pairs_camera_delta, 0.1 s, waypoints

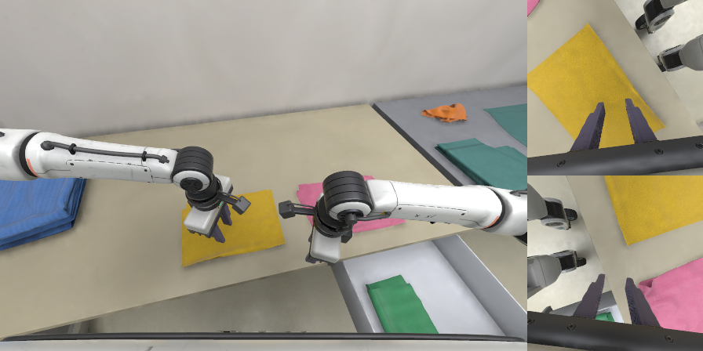R 125 189 496, 1 61 79, 28 -76 59, 40. L -109 150 530, 3 62 78, -28 76 -59, 39. Base. Head 0 50. Camera 1373, 0 -64 -77

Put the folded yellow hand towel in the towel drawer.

R: position x=-38 y=-5 z=-1 rotation rx=-0.6 ry=+7.5 rz=+9.1 | L: position x=-5 y=-29 z=+19 rotation rx=-2.1 ry=+8.4 rz=+7.8 | base forward=+0 left=+0 turn_left=+0.0 | head pan=-0.3 tilt=-0.1
